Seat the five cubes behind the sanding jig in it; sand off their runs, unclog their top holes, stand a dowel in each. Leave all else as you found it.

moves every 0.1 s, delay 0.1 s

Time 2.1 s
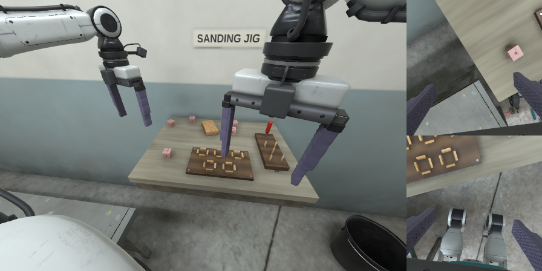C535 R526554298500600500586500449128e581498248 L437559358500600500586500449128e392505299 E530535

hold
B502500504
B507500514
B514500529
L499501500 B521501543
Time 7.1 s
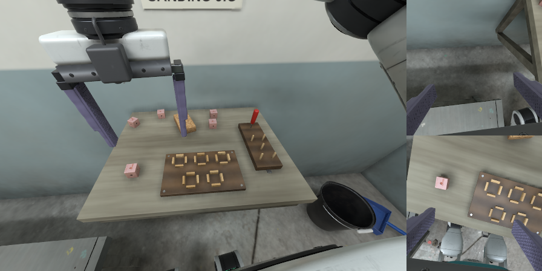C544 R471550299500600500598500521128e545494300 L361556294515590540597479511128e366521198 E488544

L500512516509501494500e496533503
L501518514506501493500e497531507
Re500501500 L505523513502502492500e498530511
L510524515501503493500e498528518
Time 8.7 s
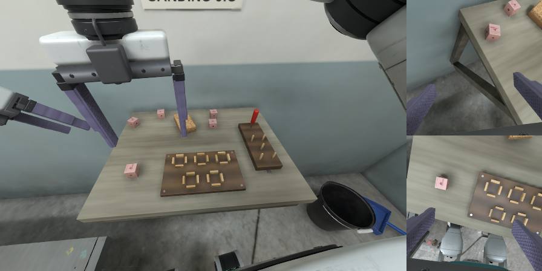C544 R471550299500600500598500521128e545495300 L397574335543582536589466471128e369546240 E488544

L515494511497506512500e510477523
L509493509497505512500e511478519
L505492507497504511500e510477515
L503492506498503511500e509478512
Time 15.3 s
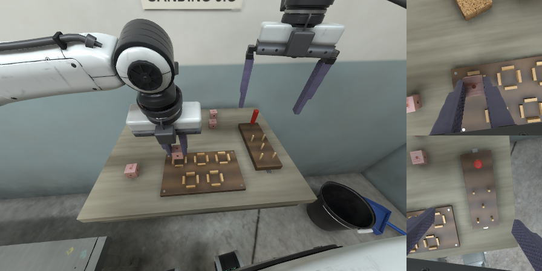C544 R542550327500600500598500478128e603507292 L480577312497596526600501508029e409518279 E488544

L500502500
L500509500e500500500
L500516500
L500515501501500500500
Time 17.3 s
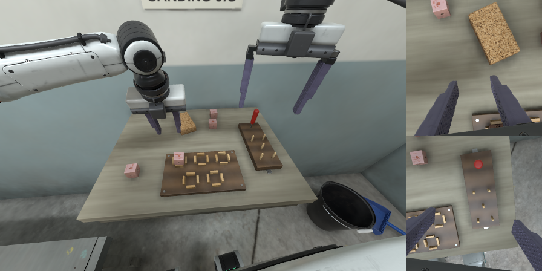C544 R542550327500600500598500478128e603507292 L468577338495595532599501514053e407520279 E488544

L477498553504497500500e509503505
L477498552505496500504
L478498552505496501500
L479498551505497501500
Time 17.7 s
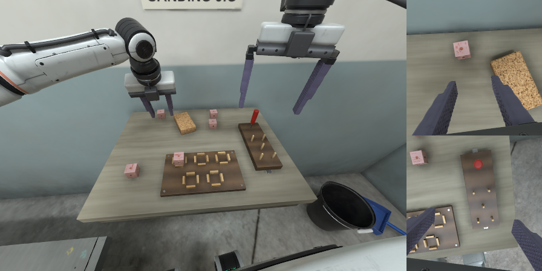C544 R542550327500600500598500478128e603507292 L458576360493593537598500519057e411521281 E488544

L483503539504498501500
L489508526504498501500
L495506514
hold
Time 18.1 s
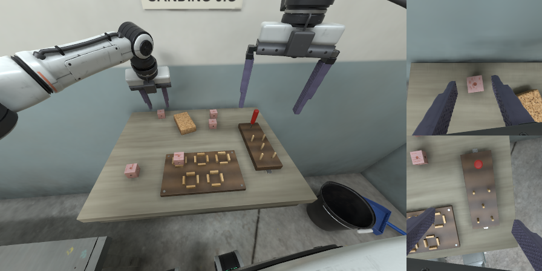C544 R542550327500600500598500478128e603507292 L452578375490591541597500523057e418525284 E488544

hold
hold
L500510500500500500493
L500520500500501500489
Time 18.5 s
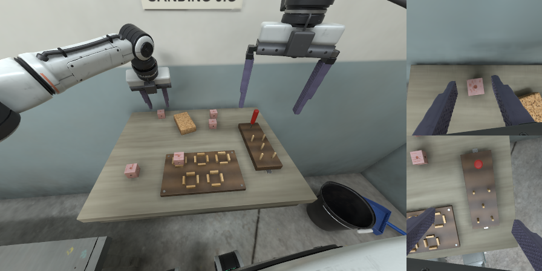C544 R542550327500600500598500478128e603507292 L452578376490590541597500523057e419525284 E488544

L500522500e497506500
L501518500e498506500
L501511500e499504500
L500506500500500499471e499503501
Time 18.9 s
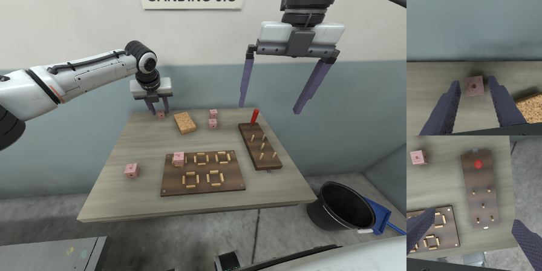C544 R542550327500600500598500478128e603507292 L452587376490591541598501522046e418528285 E488544

L500502500
L500502500
hold
hold
L502487497
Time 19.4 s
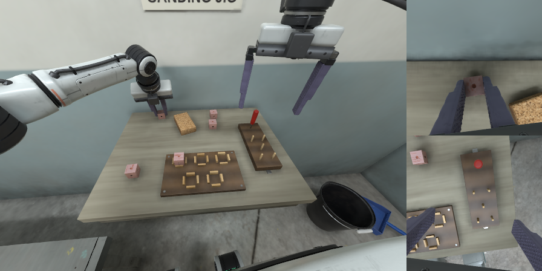C544 R542551327500600500598500478128e604507292 L452588376491590542598500522029e417530285 E488544

L506473492
L516469479500501500500
L525478466499502500500
L530487459500503500500e489486493
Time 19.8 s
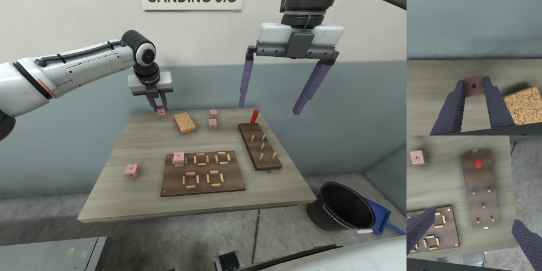C544 R542551327500600500598500478128e604507292 L455579371491590542598500521029e416525284 E488544

L532493455499503500500e492488494
L533496454499503500500e498490497
L533496455499503500500e501491498
L533496454499503500500e503492499
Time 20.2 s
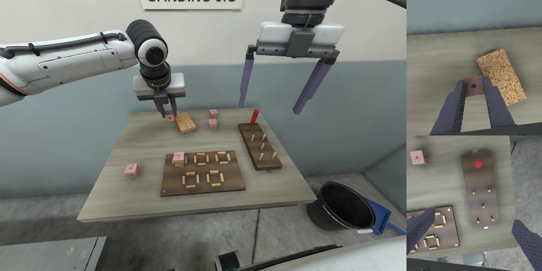C544 R542550327500600500598500478128e603507292 L469575353493590542599500517029e412520281 E488544

L533496454499503500500e508492501
L533496454499503500500e512491502
L534496455499503500500e515492503
L534496455499503500500e519490503
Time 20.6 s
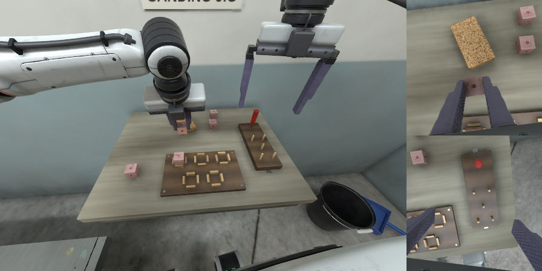C544 R542550327500600500598500478128e603507292 L483573333495590543599500512029e415516281 E488544

L531499457499503500500
L523507468
L513515482
L506513492499501500500
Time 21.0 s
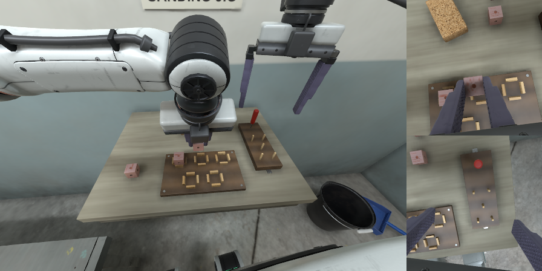C544 R542550327500600500598500478128e603507292 L496573315496590543600500509029e423513283 E488544

hold
hold
hold
L500508501
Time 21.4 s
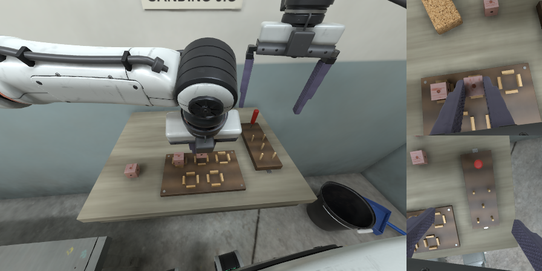C544 R542550327500600500598500478128e603507292 L497576313496591542600501508029e425514283 E488544

L500517501
L500517501
L500512500
L500509500
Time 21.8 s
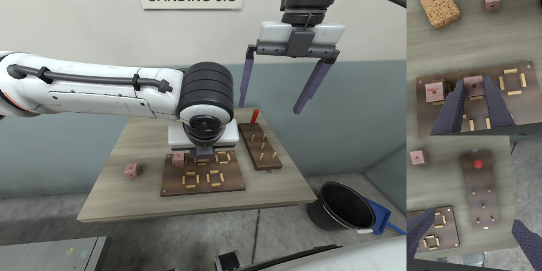C544 R542550327500600500598500478128e603507292 L497582314496591542600501508029e425517284 E488544

L500508500500500500517
L500505500
hold
hold
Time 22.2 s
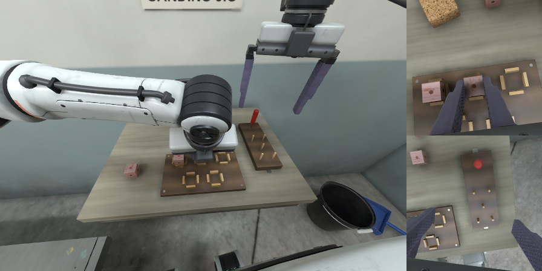C544 R542550327500600500598500478128e603507292 L497585314496591542600500508029e425519285 E488544

hold
hold
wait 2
L498486500
L493473499499500500503
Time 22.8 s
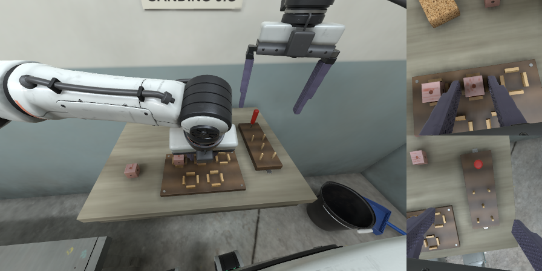C544 R542550327500600500598500478128e603507292 L497585314496591542600501508046e425519285 E488544

L477474495494500499500e476488490
L461484492490499499505
L452495491488498499500
L449504490487498499506
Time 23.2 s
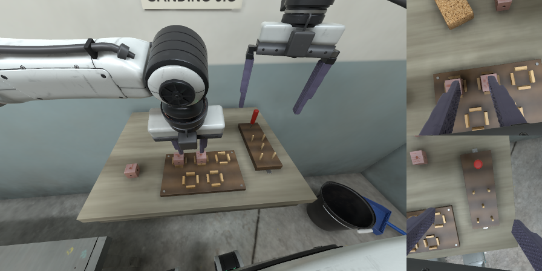C544 R542550327500600500598500478128e603507292 L488575312497594535600500508048e415515281 E488544

L448507489487498499500
L448507488487498499503
L449506489488498499500
L450506490488498499500e468508475
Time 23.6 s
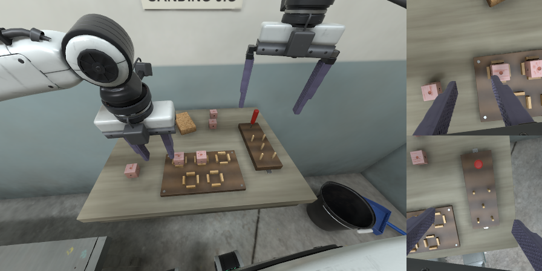C544 R542550327500600500598500478128e604507292 L465577307499599516599499511057e396521272 E488544

L459505492490499499500
L471503494492499500500
L485502497
L495501499
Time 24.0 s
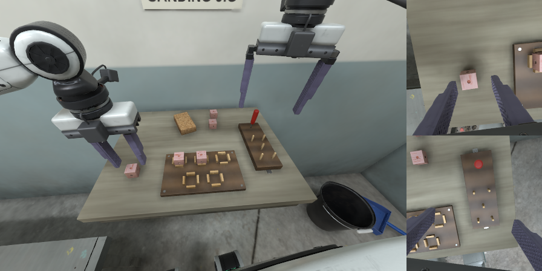C544 R542550327500600500598500478128e604507292 L448579303501600501599499513057e385525263 E488544

hold
hold
L500510500500500500494
L500520500500500500489
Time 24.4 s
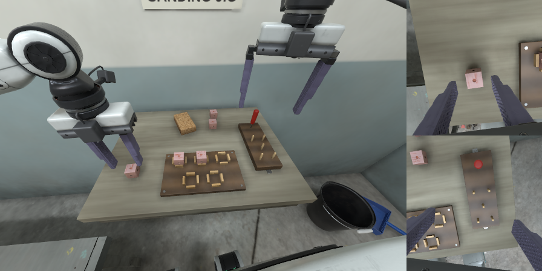C544 R542550327500600500598500478128e603507292 L446579303500600500599500513057e384525263 E488544

L500521500
L500517500
L500511500
L500507500500500500471
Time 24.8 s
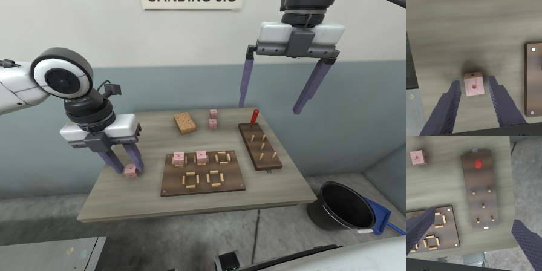C544 R542550327500600500598500478128e603507292 L446587303500600500599500513046e383529263 E488544

hold
L500502500
hold
hold
L507489499
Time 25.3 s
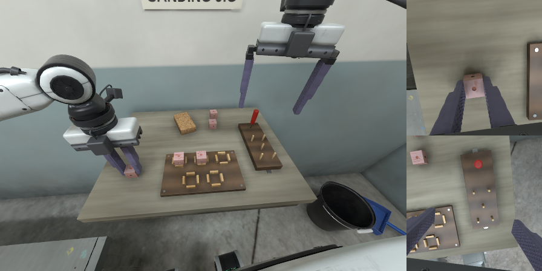C544 R542550327500600500598500478128e603507292 L446589303500600500599500513029e383530263 E488544

L517478497500501500500
L533477495
L546485492500502500500e530485524
L553489491e536485526
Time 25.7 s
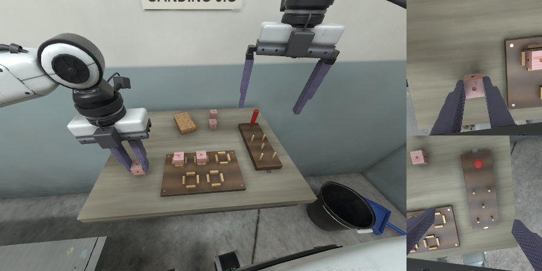C544 R542550327500600500598500478128e604507292 L457581301500600500599500512029e388526267 E488544

L554489491500502499500
L555489490500502499500
L552491491500502499500
L541497493
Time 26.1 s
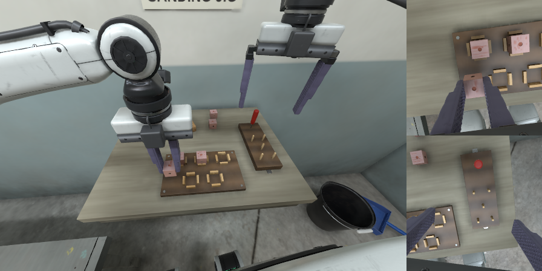C544 R542550327500600500598500478128e603507292 L480577297500600500600500509029e406520278 E488544

L527503495500501499500
L513504498
hold
hold
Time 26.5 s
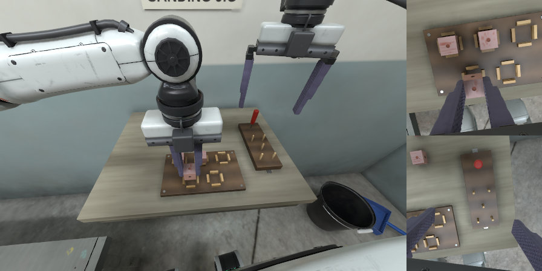C544 R542550327500600500598500478128e603507292 L490577295500600500600500508029e416519282 E488544

hold
L500509500
L500517500
L499517500
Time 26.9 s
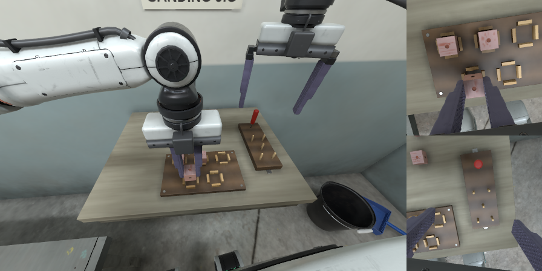C544 R542550327500600500598500478128e603507292 L490580296500600500600500508029e416520283 E488544

L499512500
L500509500
L500508500500500500517
L500505500
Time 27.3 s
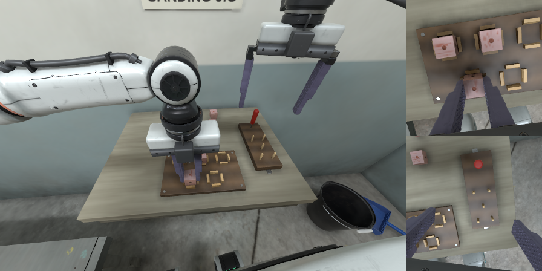C544 R542550327500600500598500478128e603507292 L490585296500600500600500508029e416523283 E488544

hold
hold
hold
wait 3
R494505510501498500493 L498486500e498489497
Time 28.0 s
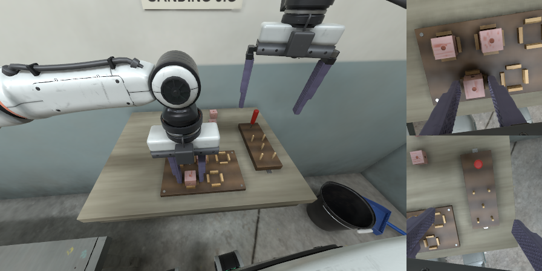C544 R542550327500600500598500478128e603507292 L490586296500600500600500508046e416524283 E488544

R487511521502496500481 L494471500
R480516530503494500500e481500514 L480467500500498500500
R477519535504493500479e478501515 L465471500500497500504
R476520538505492500500 L454478500500497500500
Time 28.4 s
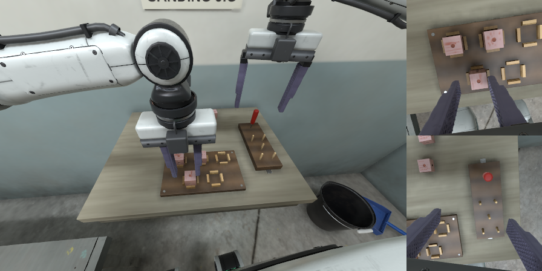C544 R536555335500600502599500483109e598507296 L486577295500600500600500509046e412518281 E488544

R476521538505492500488 L450485500500497501506
R475520538505492500500 L448488500499497501500
R475520538505492500488 L448489500499497501508e462500471
R475520539505492500500 L448489499500497501500e465493466
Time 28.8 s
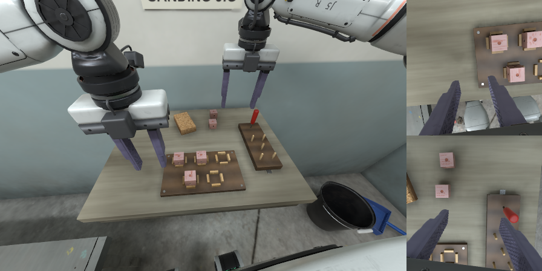C544 R526563351500600508600501495085e587510303 L465569295500600500599500513046e395517271 E488544

R475520539505492500489 L448489499500497501511e468494465
R475520538505492500500 L448489500500497500500e472499466
R476520536505492500496 L450490500499497500500e476497466
R483519527504494500500 L459491500500497501500e483497473
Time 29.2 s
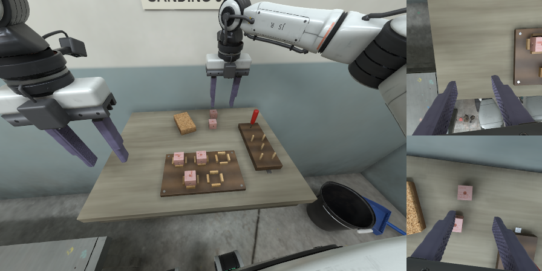C544 R515572368499599514600500507062e572515309 L442564295501600500598499518057e381516256 E488544

R490516516 L471493500500498501500e490499483
R496510507 L485496500
R499503503501499500500 L495499500
hold
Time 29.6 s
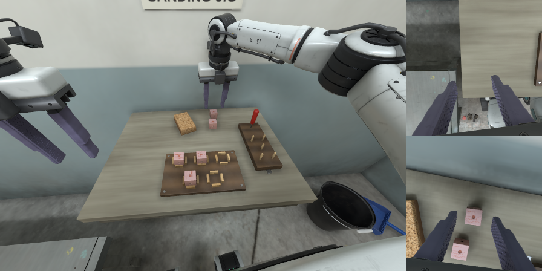C544 R510579375498599517599500512058e565519311 L429561295501600500598499521057e375516247 E488544

hold
hold
L500500500
R500505500500500500493
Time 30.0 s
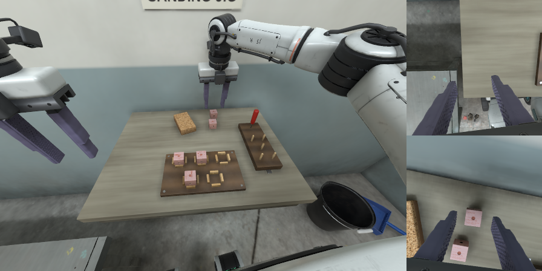C544 R510579376498598517599500513058e565519311 L429561295500600500598500521057e375516247 E488544

R499515499500500501500
R499521499500500501488
R500520500
R500514500
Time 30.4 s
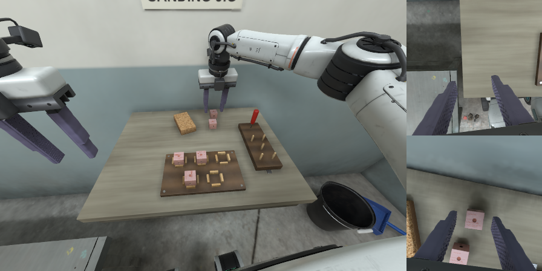C544 R510585376497598517599500513052e566521312 L429561295500600500598500521057e375516247 E488544

R500509500
R500504500500500500471
R500502500
hold
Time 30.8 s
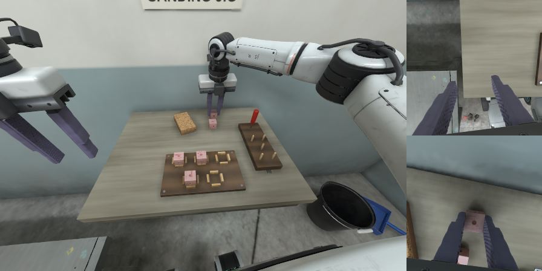C544 R510589376497598517599501513029e566523312 L429561295500600500598500521057e375516247 E488544

hold
R500487498
R501473494
R501467480
R502472465500501500500
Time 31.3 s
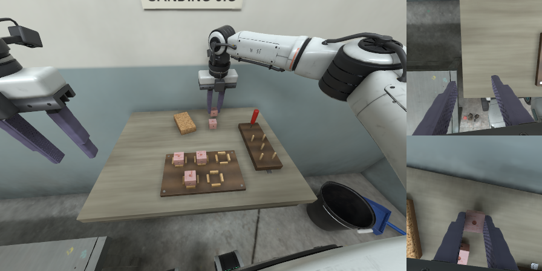C544 R510583374497598517599501513029e567520312 L429561295500600500598500521057e375516247 E488544

R504484455e527484491
R504495450499501500500e527488490
R504502447498502500500
R504503446
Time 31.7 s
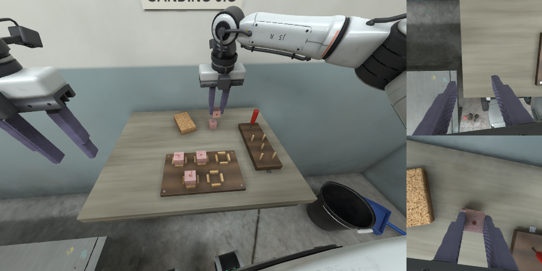C544 R511575357497598519599500512029e578514308 L429561295500600500598500521057e375516247 E488544

R503502447499502500500
R503502447
R503502447499501500500e512493492
R503503448499501500500e509492493
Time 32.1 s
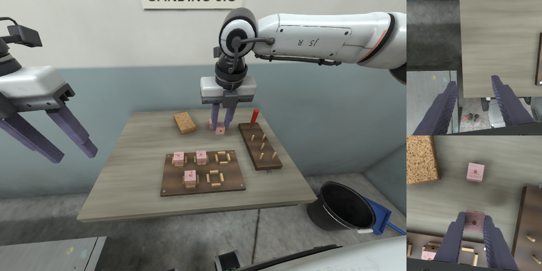C544 R513576334498598518600501509029e587512304 L429561295500600500598500521057e375516247 E488544

R503502458499502500500
R502502469
R501501484
R500500495
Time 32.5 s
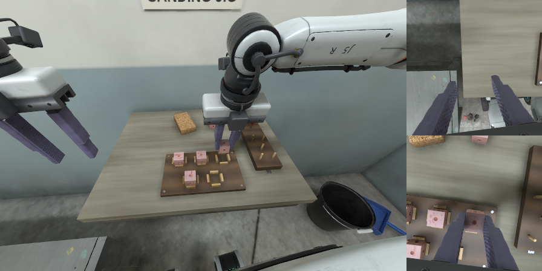C544 R514577316498598518600501508029e590510301 L429561295500600500598500521057e375516247 E488544

hold
hold
R500509500
R499517499
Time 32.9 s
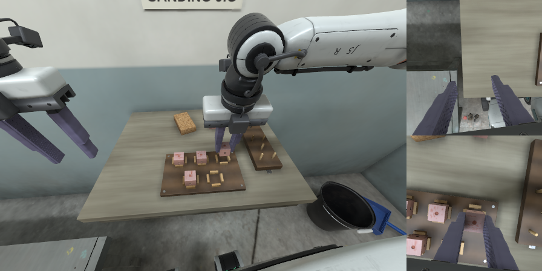C544 R514577314498598518600501507029e590509301 L429561295500600500598500521057e375516247 E488544

R499517500
R500512500
R500509500
R500508500500500500517
